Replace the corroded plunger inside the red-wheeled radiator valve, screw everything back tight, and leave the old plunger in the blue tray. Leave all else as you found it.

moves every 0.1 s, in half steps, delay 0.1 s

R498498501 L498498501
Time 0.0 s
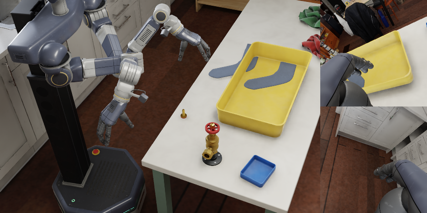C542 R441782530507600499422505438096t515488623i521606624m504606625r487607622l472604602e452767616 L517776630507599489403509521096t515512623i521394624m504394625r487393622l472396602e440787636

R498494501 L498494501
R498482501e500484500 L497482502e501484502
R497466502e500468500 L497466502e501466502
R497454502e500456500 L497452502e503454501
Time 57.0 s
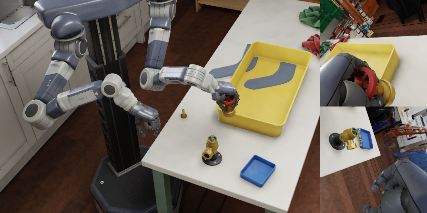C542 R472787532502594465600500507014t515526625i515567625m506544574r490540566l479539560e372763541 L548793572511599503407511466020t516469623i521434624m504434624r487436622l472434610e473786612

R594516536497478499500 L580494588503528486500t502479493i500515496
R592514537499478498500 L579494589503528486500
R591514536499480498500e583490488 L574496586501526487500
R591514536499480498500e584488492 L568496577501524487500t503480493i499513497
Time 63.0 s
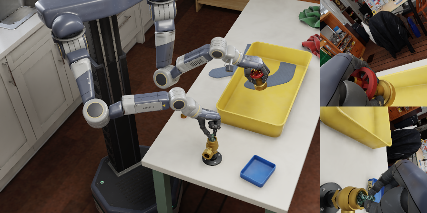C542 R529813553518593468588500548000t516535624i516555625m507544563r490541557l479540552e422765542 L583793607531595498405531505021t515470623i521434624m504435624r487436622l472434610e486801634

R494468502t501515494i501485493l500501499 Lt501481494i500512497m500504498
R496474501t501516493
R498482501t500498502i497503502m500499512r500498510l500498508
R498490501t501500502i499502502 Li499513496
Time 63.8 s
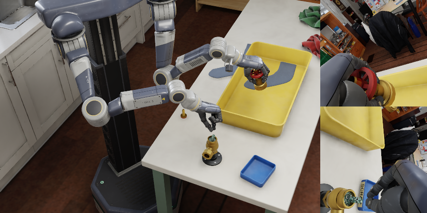C542 R529804553518593468588500548000t514540625i517552626m507544574r490540566l478539559e422762540 L583793607531595498405531505020t515470623i522435624m504435623r487436622l472434610e486801634

Rt501490500i498513501
R498498501t501486499i498517500
Ri499516500
Ri500508499
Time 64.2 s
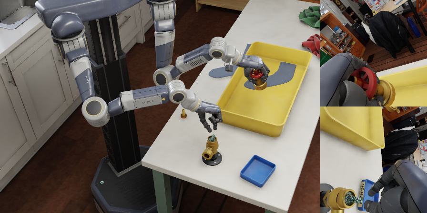C542 R529804553518593468588500548005t515532625i515561627m507544575r490541566l478539559e422762540 L583793607531595498405531505020t515470623i522435624m504435623r487436622l472434610e486801634

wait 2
Lt503478493i499514496m500505498
hold
Rt500502500i500498499
R496494501t500506499i500494498m500499498r500500499l501500499
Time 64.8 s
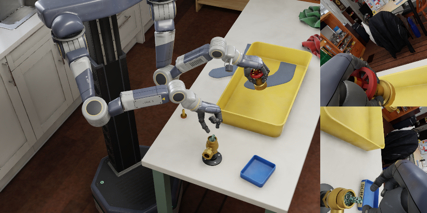C542 R529804553518593468588500548016t515525624i515568626m507544575r490541566l478539559e422762540 L583793607531595498405531505020t515470623i522435624m504435623r487436622l472434610e486801634

R496490501t500501500i500499500m500499500r500499500l501500500
Rt500504499i500496499m500500499r500500499
Rt500497501i500503501 Lt503479493
Rm499500500r500500501
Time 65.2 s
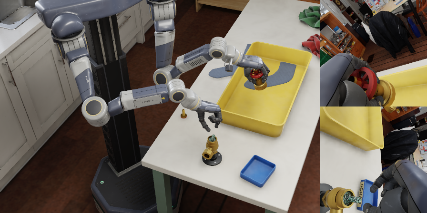C542 R529803553518593468588500548011t515529624i516565625m507543574r490540566l479539559e422762540 L583793607531595498405531505020t515470623i522435624m504435623r487436622l472434610e486801634

Rt500497501r500500501
R495498503t500505500i500497500m500500501
R489498509
R484498516t500506500
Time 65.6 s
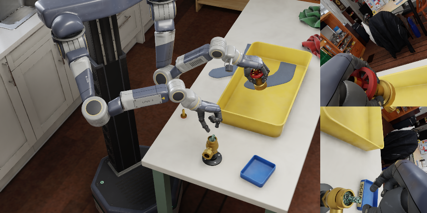C542 R529803553518593468588500548013t515527624i516566625m506543574r490540566l479539559e422762540 L583793607531595498405531505020t515470623i522435624m504435623r487436622l472434610e486801634

R479498519t500504500i500496500
R479500519t500504500
R478500517t500504500i500497500
R479498519t500504500i500496500
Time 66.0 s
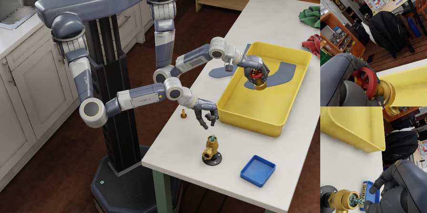C542 R526803556518593468588500548004t515534624i516562625m507544574r490540566l479539559e420763540 L583793607531595498405531505020t515470623i522435624m504435623r487436622l472434610e486801634

R481498518t500504500i500496500
R481498518t500504500i500496500
R481498515t500504500i501496500
R484500513t500504500i501496500
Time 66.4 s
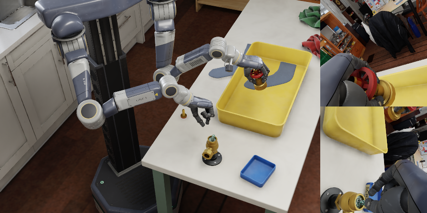C542 R522803560518593468588499548000t515539624i516557625m506544574r490540566l479539559e417765540 L583793607531595498405531505020t515470623i522435624m504435623r487436622l472434610e486801634

Ri501496500
R497498502i500496500
Rt500504499i500497499r500500499
Rt500509497i501492497m500500497r500500497l500500498
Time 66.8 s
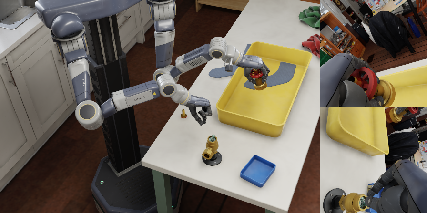C542 R520803561518593468588500548000t515541625i517554626m506544574r490540566l479539559e416766540 L583793607531595498405531505020t515470623i522435624m504435623r487436622l472434610e486801634

Rt500507498i501496498
Rm500500497r500500497l500500497
Rm500500497r500500497
Rm500500497l500501498
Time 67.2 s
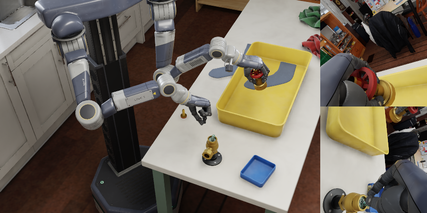C542 R520803561518593468588500548000t515543624i517554625m507544571r490540563l479539557e416766540 L583793607531595498405531505020t515470623i522435624m504435623r487436622l472434610e486801634

Rt500504499r500501498
hold
Rt500504498
R497502502
R497512502i500496499
R498522501e498504501
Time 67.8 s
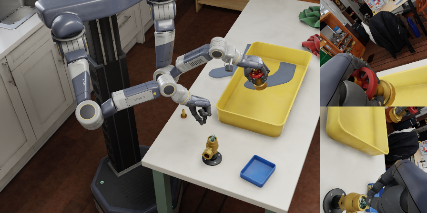C542 R520804561518593468588500548000t515543624i517554625m507544569r490541561l478540555e416766540 L583793607531595498405531505020t515470623i522435624m504435623r487436622l472434610e486801634

R497528499
R497528502t501504499i501496499
R497528502
R498526501
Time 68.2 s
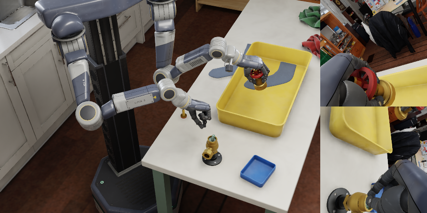C542 R520809561518593468588500548000t515543624i516554626m507544569r490541561l478540555e415768541 L583793607531595498405531505020t515470623i522435624m504435623r487436622l472434610e486801633

R502518496
R506508494
R507500493
R507496493t500503499
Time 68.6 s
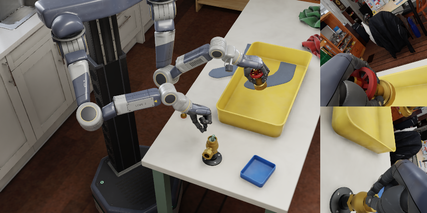C542 R521814560518593468588500548000t515542624i517554626m507544569r490541561l478540555e415769542 L583793607531595498405531505020t515470623i522435624m504435623r487436622l472434610e486801633

R508496490
R508496490
R509496492i500497499
R508496490t500504498
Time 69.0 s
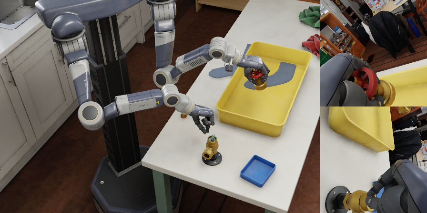C542 R523813558518593468588500548000t515542624i517554626m507544569r490541561l478540555e417768542 L583793607531595498405531505020t515470623i522435624m504435623r487436622l472434610e486801633

R508496490
R507498493i501497499
R502498499 Lt504479493m501505498
R497494502
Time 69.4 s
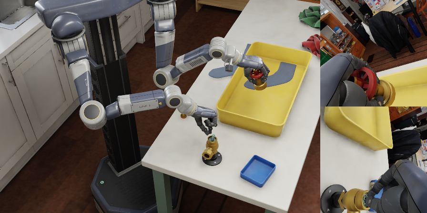C542 R526813556518593468588500548000t515542624i516554626m507544569r490541561l478540555e419767542 L583793607531595498405531505020t515470623i522435624m504435623r487436622l472434610e486801633

R492486503
R492478503
R495472503t500503499
R497468502e506480491
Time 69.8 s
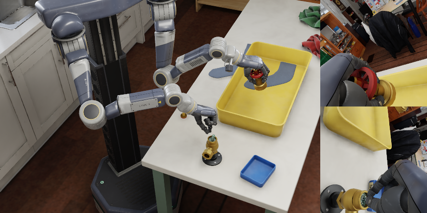C542 R525810556518593468588500548000t515542624i517554626m507544569r490541561l478540555e418767541 L583793607531595498405531505020t516470623i522435624m504435623r487436622l472434610e486801633

R498468501
R500472500i500498499
R505482497t500497500i499503500m500500501r500500501l500500501
R507492493t500487500i499511500m500500504r500500502l501499503
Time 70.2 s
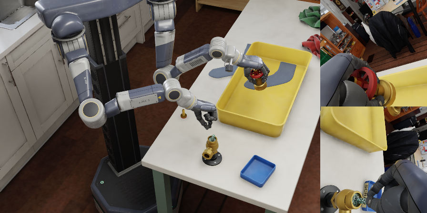C542 R525804556518593468588500548000t515542624i517554626m507544569r490541561l478540555e419763540 L583793607531595498405531505020t516470623i522435624m504435623r487436622l472434610e486801633

R509496489t500483500i498514500m500500506l500499504
R509498489i499512500m500499504r500500502l501499503
R509498492m500500502r500500502l500500502
R507498493t500498500r500500502
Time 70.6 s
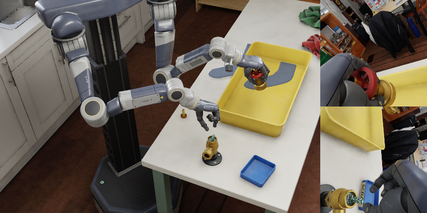C542 R528803554518593468588500548013t515527624i515566625m507543574r490541563l479539559e421762540 L583793607531595498405531505020t516470623i522435624m504435623r487436622l472434610e486801634

Rr500500502
hold
Rr500499501
hold
hold
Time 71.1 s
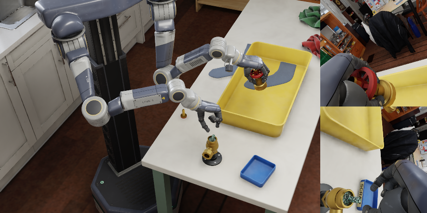C542 R529803553518593468588500548016t515525624i515569625m507544574r490540566l479539560e422762540 L583793607531595498405531505020t516470623i522435624m504435623r487436622l472434610e486801634

hold
hold
R498500501t500501500 Lt501479493
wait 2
R488498508t500499500
R481498515t500503500i500497500
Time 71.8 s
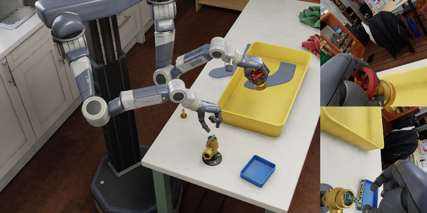C542 R529803553518593468588500548015t515526624i515569625m507544574r490540566l479539560e422762540 L583793607531595498405531505020t516470623i522435624m504435623r487436622l472434610e486801634

R478498517
R479498519i500497500
R481498518t500502500i500497500
R481500518t500502500i500497500
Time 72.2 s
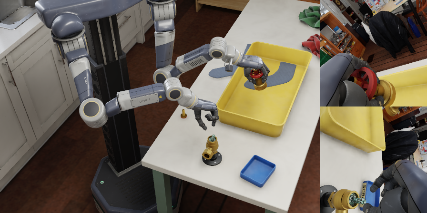C542 R526803556518593468588500548011t515529624i515566626m507544574r490540566l479539560e420763540 L583793607531595498405531505020t515470623i522435624m504435623r487436622l472434610e486801634

R481500518i500497500e491498497
R479498519t500503500i500496500
R481496515
R484500513i500496500
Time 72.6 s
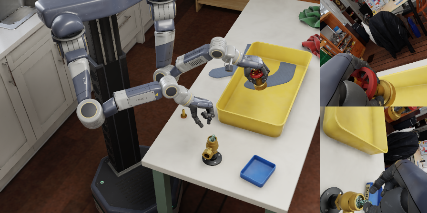C542 R522803559518593468588500548007t515531624i516563626m507544574r490540566l479539560e417764539 L583793607531595498405531505020t515470623i522435624m504435623r487436622l472434610e486800634

R491500508t500502500i501496500
Rt500502500i501496500
Rt500503500i501496500
Rt500503501i500496500
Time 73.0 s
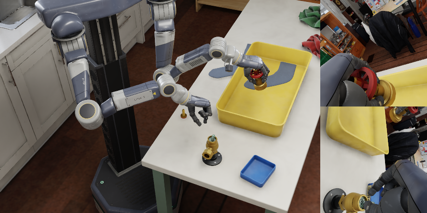C542 R520803561518593468588500548002t515533624i516558626m507544574r490540566l479539560e416764539 L583793607531595498405531505020t515470623i522435624m504435623r487436622l472434610e486800634

Rt500503501i500495500
Rt500504501
Rt500505500
Rt500506499i501497499
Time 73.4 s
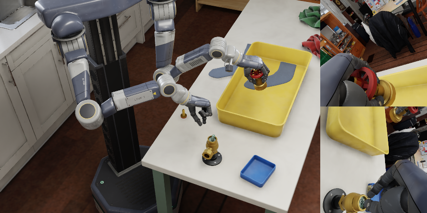C542 R520804561518593468588500548000t515537625i516553626m507544574r490540566l479539560e416764539 L583793607531595498405531505020t515470623i522435624m504435623r487436622l472434610e486800634

Ri501495499
Rt500508497i501491497m500500498r500501498l500500498
Rt500504498i501494498m500500497r500500497
Rt500505498m500500497r500500497l501500497
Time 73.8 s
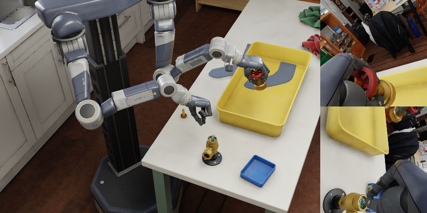C542 R520804561518593468588500548000t515540625i517551625m507544574r490540565l479539559e416764539 L583793607531595498405531505020t515470623i522435624m504435623r487436622l472434610e486800634

Rt500504499i500498499m500500497r500500498
Ri500499500m500500499l500500499
Rr500501500
Rt500504499i500501500m500500501r500500501l500500501
Rt501506498i501497499
Ri501497499m500500499r499500500l501500500
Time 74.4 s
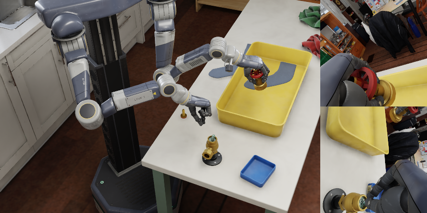C542 R520804561518593468588500548000t515539625i517550625m507544571r490540563l479539557e416764539 L583793607531595498405531505020t515470623i522435624m504435623r487436622l472434610e486800634

R497504502t500503499i500500499m499500500
R497516502t500504499m500500501r500500501l500500501
R497524499t500503499l500500501
R497526499m500500501
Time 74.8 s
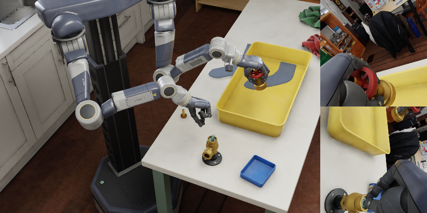C542 R520806561518593468588500548000t515538625i517549625m506544571r490540563l479539557e416765540 L583793607531595498405531505020t515470623i522435624m504435623r487436622l472434610e486800634

R498528501i500501500
R497530502
R500524500
R502514496
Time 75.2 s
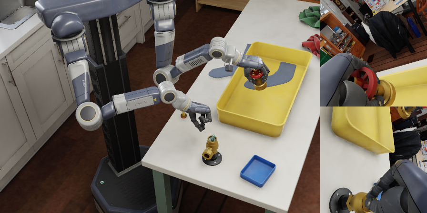C542 R520812561518593468588500548000t515538625i517549625m506544572r490540564l479539558e415769542 L583793607531595498405531505020t515470623i522435624m504435623r487436622l472434610e486800634

R506506494
R509500492
R508496490
R508496490 Lt503479493i498513497
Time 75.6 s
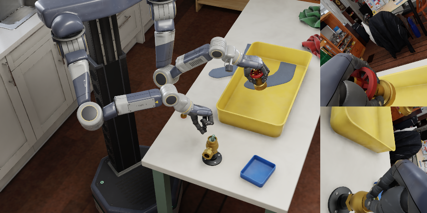C542 R522814559518593468588500548000t515538625i517549625m506544572r490540564l479539558e416769542 L583793607531595498405531505020t515470623i522435624m504435623r487436622l472434610e486800634

R509496492
R509496492
R508496490
R508496490 Li499512497
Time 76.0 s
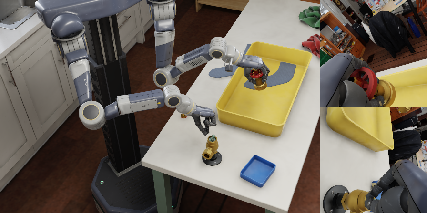C542 R525813557518593468588500548000t515538625i517549625m506544572r490540564l479539558e418768542 L583793607531595498405531505020t516470623i521434624m504435623r487436622l472434610e486800634

R504496495
R498496501 Lt502480494m501504498
R495492503
R493484504
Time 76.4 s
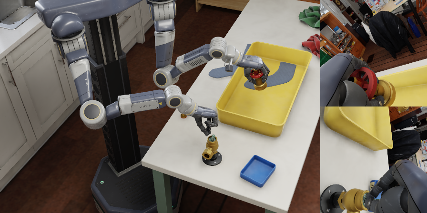C542 R526813556518593468588500548000t515538625i517549625m506544572r490540564l479539558e419767542 L583793607531595498405531505020t516470623i520434624m504435623r487436622l472434610e486800634

R495476503i500502500e503484491
R495470503
R497468502t500503498
R498468501i500502500 Lt502479493i500513497
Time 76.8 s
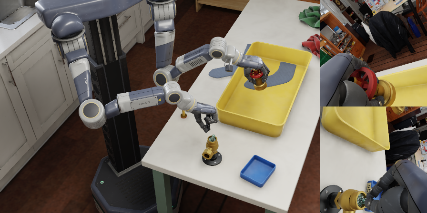C542 R525808556518593468588500548000t515538625i517549625m506544572r490540564l479539558e419765540 L583793607531595498405531505021t516470623i520434624m505435623r487436622l472434610e486801633

R502474499t500501499i500503501
R506486494t500495500i499511502m500500501r500500501l500500501
R509494492t500488500i498519501m500500502r500500502
R509498489t500487500i498519500m500500502l500500501
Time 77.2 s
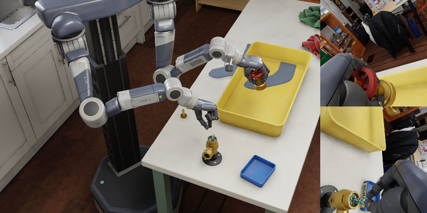C542 R526804555518593468588500548000t515536624i517554626m506543572r490540565l479539558e420762540 L583793607531595498405531505020t516470623i521434625m505435623r487436622l472434610e486801633

R509498489i499512498
R509498492t500496500i499505499m500500501
R506498494
Rt500501500
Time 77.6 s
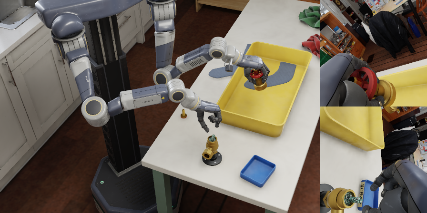C542 R529804553518593468588500548017t515525624i515569626m506544574r490540566l478539559e422762540 L583793607531595498405531505020t516470623i521434625m505435623r487436622l472434610e486801633

hold
hold
R490498507t500503500i500496500
R483498514
R479500519i500496500
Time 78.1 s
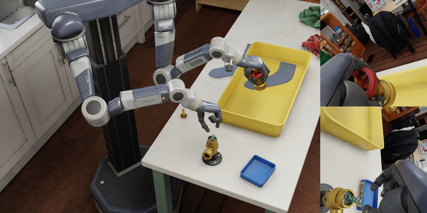C542 R529803553518593468588500548015t515526624i515569626m506543574r490540566l478539559e422762540 L583793607531595498405531505020t516470623i521434625m505435623r487436622l472434610e486801633

R479498519t500503501i500496500
R479498519i500496500
R479500519t500503500i500496500
R479500519t500505500i500496500e491498497
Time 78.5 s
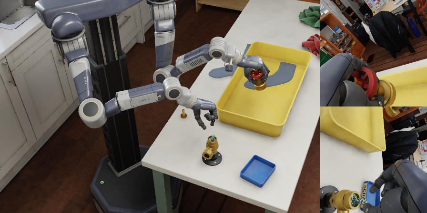C542 R525803557518593468588499548009t515529625i515563626m506543574r490540566l478539559e419763540 L583793607531595498405531505020t516470623i521434625m505435623r487436622l472434610e486801633

R479498516t500505500i500496500
R483498514t500504500i501496500
R486500514t500505500i501495500
R491498508t500505500i501496500
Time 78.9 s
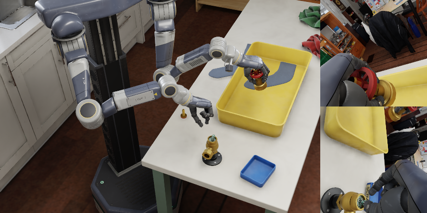C542 R521804560518593468588500548002t515534625i516559626m506543574r490540566l478539559e416764539 L583793607531595498405531505020t516470623i521434625m505435623r487436622l472434610e486801634

R495498503t500505500i500495500
Rt500505500
Rt500502499i500497499
Rt500507498i501492497m500500499r500500499
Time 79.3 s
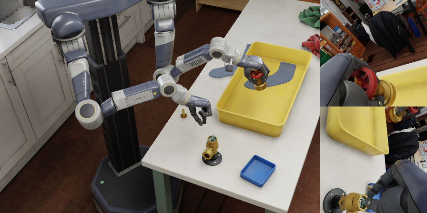C542 R520804561518593468588500548000t515540625i516554626m506543574r490540566l478539559e416764539 L583793607531595498405531505020t516470623i521434625m505435623r487436622l472434610e486801634

Rt501511496i502488495m500500497r500500497l501500497
Rt501509497i502491497
Rt501505499i501496499m500500497r500500497
Rt501504499m500500497r500500497l500500498
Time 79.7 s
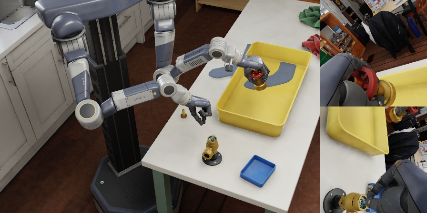C542 R520804561518593468588500548000t515541624i517552625m506544572r490540564l479539557e416764539 L583793607531595498405531505020t516470623i521434625m505435623r487436622l472434610e486801634

Rt500504499m500500497l500501498
Rm500500497r500501498
R497500502
R497510502t500504498
R497520502
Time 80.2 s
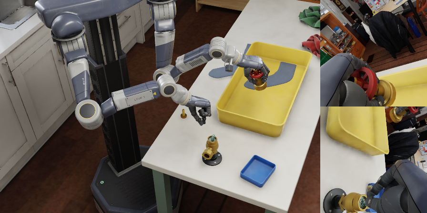C542 R520804561518593468588500548000t515541624i517552626m506544568r490541560l479540554e416764539 L583793607531595498405531505020t516470623i521434625m505435623r487436622l472434610e486801634

R497526499t500503498
R498528501m500500501
R497530502i500496499
R497528502
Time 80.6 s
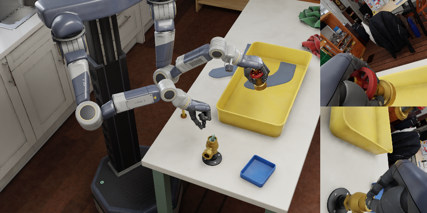C542 R520810561518593468588500548000t515540624i517552626m506544568r490541560l479540554e415767541 L583793607531595498405531505020t516470623i521434625m505435623r487436622l472434610e486801634

R501518497i501497499
R506508494
R507502493
R508498490
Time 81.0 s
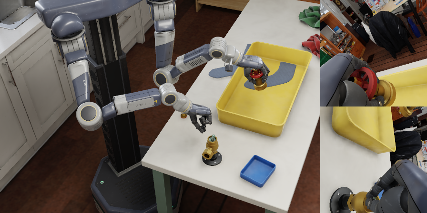C542 R521814560518593468588500548000t515539624i518550625m506544568r490541560l479540554e415769542 L583793607531595498405531505020t516470623i521434625m505435623r487436622l472434610e486801634

R508496490r499500500l500500501
R509496492r499500501
R509496492
R508496490t500504499m500500501r500500501
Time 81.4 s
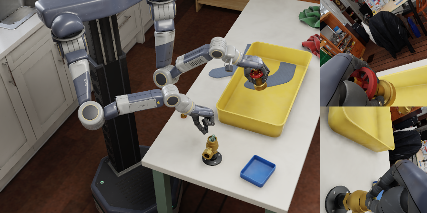C542 R524814558518593468588500548000t515539624i518550625m506544568r490541561l478540555e417768542 L583793607531595498405531505020t516470623i521434625m505435623r487436622l472434610e486801634

R508496490i500500499
R507496493 Lt501479493
Ri500501500
R497496502l501499501
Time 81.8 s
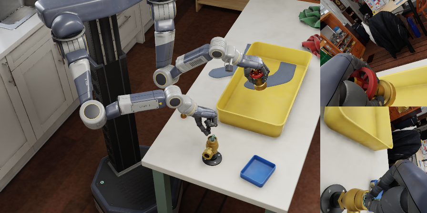C542 R526813556518593468588500548000t514539624i518550625m506544569r490541561l478540555e419767542 L583793607531595498405531505020t516470623i521434625m505435623r487436622l472434610e486801634

R493488504
R493480504e502486492
R495472503t500504499
R496470501m500500501
